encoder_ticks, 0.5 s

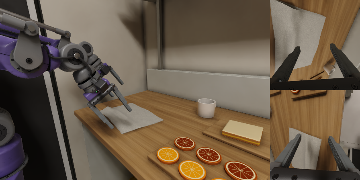R joints -49 9 106 -14 55 -75, 378 244 99, 41 31 -86, -69 -52 -51, 72. L joints 52 -12 103 21 53 -92, 303 511 132, 49 29 -82, 42 75 52, 80. Torso joints 283. Camera 505 -206 310, -14 96 -25, 99 13 -7
1491,2155,3252,1894,2674,1192,72,2640,1906,3222,2290,2653,1005,80,283

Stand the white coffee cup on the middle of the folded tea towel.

1580,2102,3108,1973,2804,1080,80,2453,2049,3158,2210,2600,1469,80,283
